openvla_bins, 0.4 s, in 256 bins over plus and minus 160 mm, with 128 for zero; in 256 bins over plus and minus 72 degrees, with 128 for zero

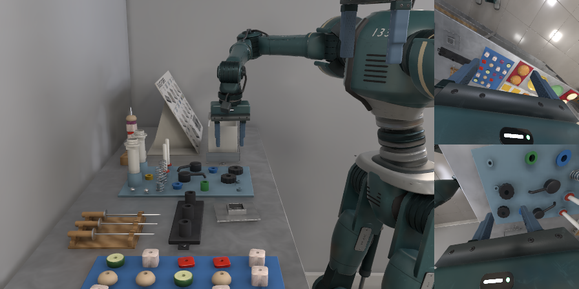R 38 -8 1286, 0 93 38, -100 3 -5, 59. L 234 -142 671, 0 96 27, 28 26 -92, 110. Base. Camera 1341, 0 -96 -27

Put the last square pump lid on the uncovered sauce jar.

132 165 60 124 126 127 136 128 128 128 128 128 128 255 128 128 128
